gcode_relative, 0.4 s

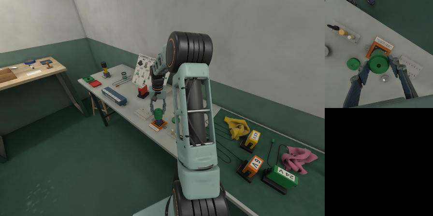R 566 -101 126, 0 0 -100, 31 95 0, 57. Base. Camera -2 103 691, 69 -28 -66, -38 -92 0

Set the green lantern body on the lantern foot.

G91 G1 X0.4 Y-2.6 Z-4.7 A-0.1 B0.0 C0.0 S50.9
